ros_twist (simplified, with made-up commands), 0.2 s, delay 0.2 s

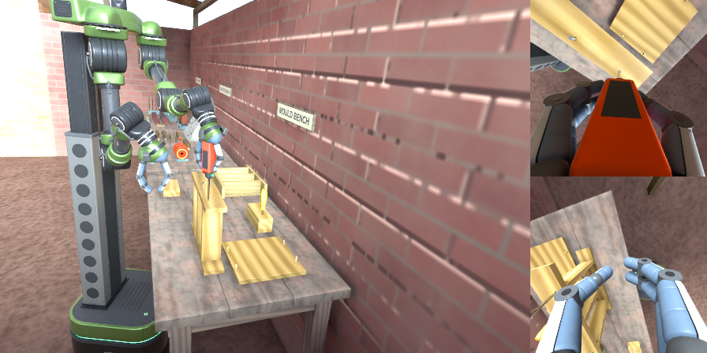R 349 -504 340, 6 -10 -99, -98 -19 -4, 16, tips 0 -17 146, 12 16 147, -12 16 147. L 503 -395 396, 0 2 -100, 80 -60 -1, 35, tips 0 27 145, 12 -26 146, -12 -25 146. Base. Camera 720 -1508 745, -2 95 -31, 100 5 8

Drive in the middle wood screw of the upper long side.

right_twist: {linear: {x: -0.005, y: 0.004, z: 0.004}, angular: {x: 0.00, y: 0.00, z: 0.00}}
right_gripper: {position: 0.016}
right_thumb: {thumb_x: 0.000, thumb_y: 0.000, thumb_z: 0.000}
right_index: {index_x: 0.000, index_y: 0.000, index_z: 0.000}
right_middle: {middle_x: 0.000, middle_y: 0.000, middle_z: 0.000}
left_twist: {linear: {x: -0.007, y: 0.001, z: 0.020}, angular: {x: 0.00, y: 0.00, z: 0.00}}
left_gripper: {position: 0.021}
left_thumb: {thumb_x: 0.000, thumb_y: 0.000, thumb_z: 0.000}
left_index: {index_x: 0.000, index_y: 0.000, index_z: 0.000}
left_middle: {middle_x: 0.000, middle_y: 0.000, middle_z: 0.000}
cmd_vel: {linear: {x: 0.000, y: 0.000}, angular: {z: 0.00}}
